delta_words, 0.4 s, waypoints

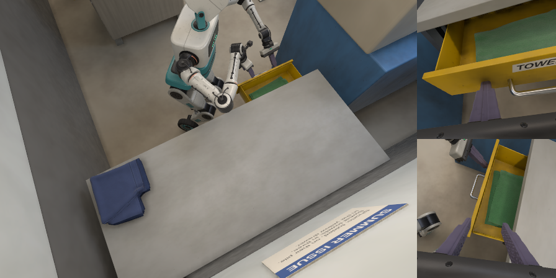R 223 1230 876, 38 92 11, 57 -14 -81, 68. L 459 1441 1053, 42 70 -58, -87 13 -48, 0. Base. Camera 2154, -2 94 33, 100 2 0

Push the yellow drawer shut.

R right 0 L right 17 up 1 near 33 tipaway 0 B500500500
